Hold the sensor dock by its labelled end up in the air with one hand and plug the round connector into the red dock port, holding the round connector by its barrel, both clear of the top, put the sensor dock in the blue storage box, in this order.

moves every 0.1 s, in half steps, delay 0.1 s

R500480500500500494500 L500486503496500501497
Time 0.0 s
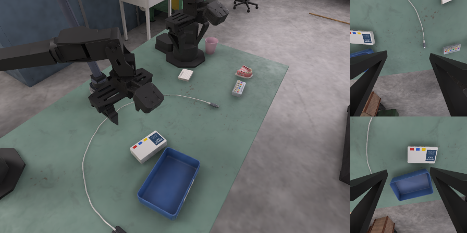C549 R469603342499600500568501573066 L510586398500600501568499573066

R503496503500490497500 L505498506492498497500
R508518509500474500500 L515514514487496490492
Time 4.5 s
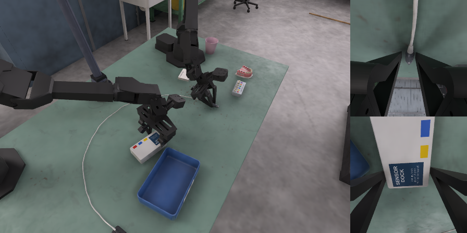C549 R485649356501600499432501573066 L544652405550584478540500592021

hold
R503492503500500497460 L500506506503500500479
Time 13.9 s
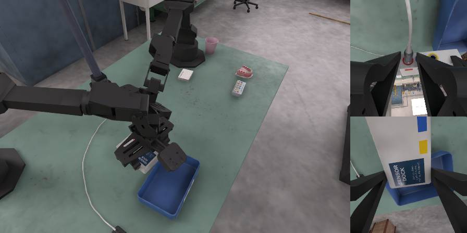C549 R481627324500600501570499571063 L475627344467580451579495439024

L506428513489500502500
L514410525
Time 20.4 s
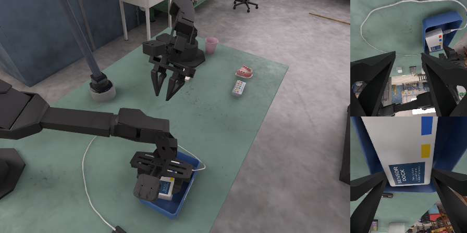C549 R491643308497597478596497472062 L491608366466580450579495439040

R509522495
R510516494504502499500
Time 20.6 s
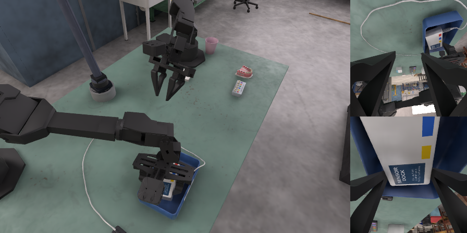C549 R491646309493598480596501472062 L491608366466580450579495439040

R512504495
hold
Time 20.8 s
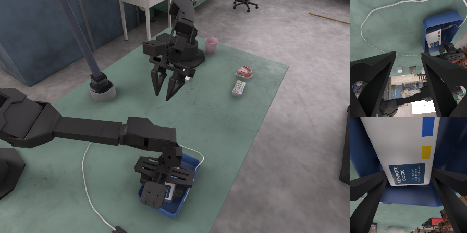C549 R491648308492598481596502472062 L491608366466580450579495439040

R509494495500500494500
hold
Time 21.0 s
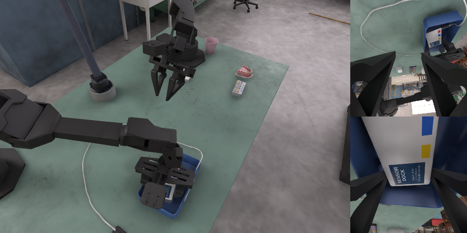C549 R491648308492598481596502472062 L491608366466580450579495439040

R507494496
hold
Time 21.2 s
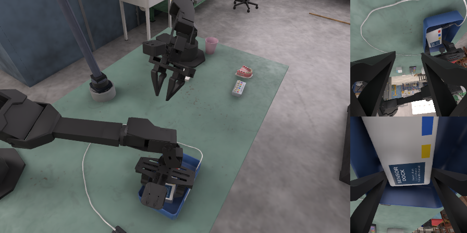C549 R492648308493598481596502473062 L491608366466580450579495439040

R506494495499502496510
R505492496
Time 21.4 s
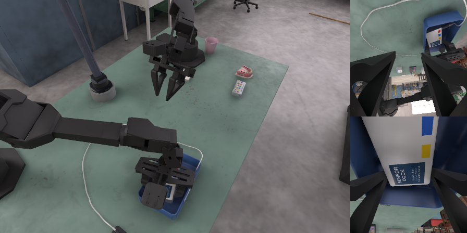C549 R492648308493598481596502473064 L491608366466580450579495439040

R505490496
R503488497
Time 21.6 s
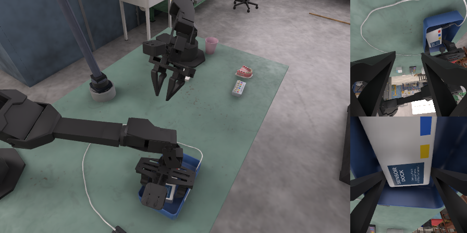C549 R492648308493598481596501472066 L491608366466580450579495439040

R503486497
hold
R503480497
R506448500501500492500
R510414505500498487500
R511396507
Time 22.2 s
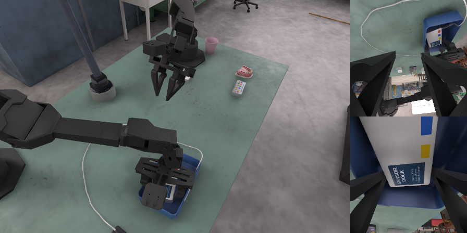C549 R491648308493598481596502472066 L491608366466580450579495439040

R512380508
R508364509
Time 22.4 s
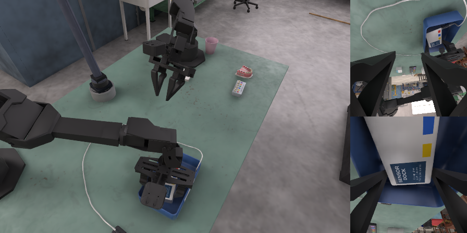C549 R491645309493598481596502472066 L491608366466580450579495439040

R502352506
R497332505
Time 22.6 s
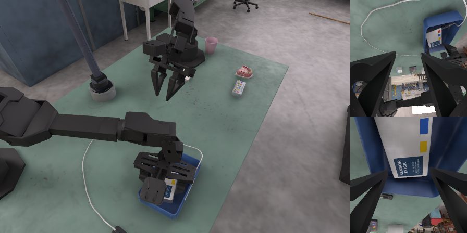C549 R491639309493598481596502473066 L491608366466580450579495439040

R493322504
R491344505498500489500
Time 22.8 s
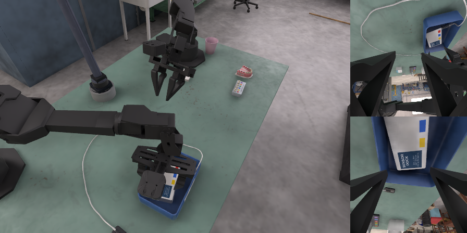C549 R491631309493598481596502473066 L491608366466580450579495439040

R490376503498500491500
R494412502499500493500
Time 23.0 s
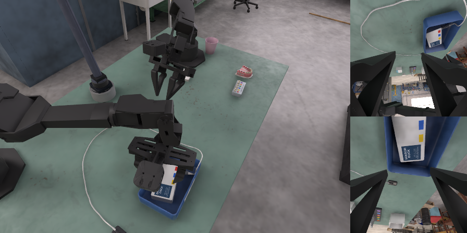C549 R490623310493598481596501473066 L491608366466580450579495439040

R497436503
hold
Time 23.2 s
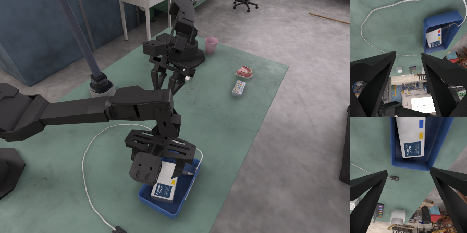C549 R489618310493598481596501472066 L491608366466580450579495439040

hold
hold
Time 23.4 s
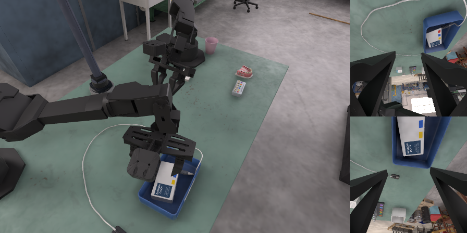C549 R489616310494598481596501472066 L491608366466580450579495439040

hold
hold
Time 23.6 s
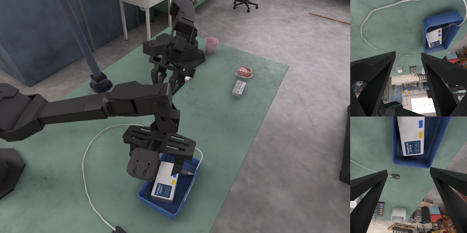C549 R489616310494598481596501472066 L491608366466580450579495439040

hold
hold
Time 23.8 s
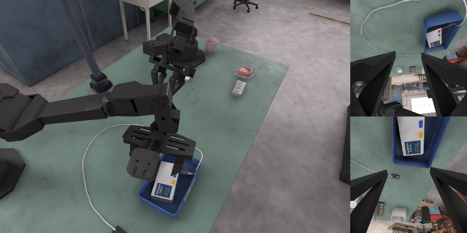C549 R489616310494598481596501472066 L491608366466580450579495439040

hold
hold
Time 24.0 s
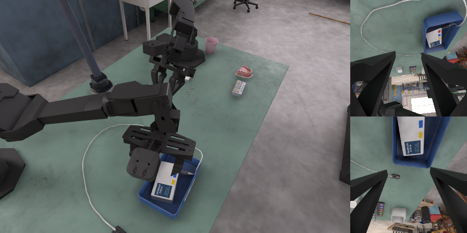C549 R489616310494598481596501472066 L491608366466580450579495439040

hold
hold
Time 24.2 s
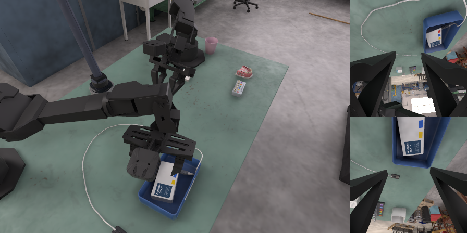C549 R489616310494598481596501472066 L491608366466580450579495439040

done
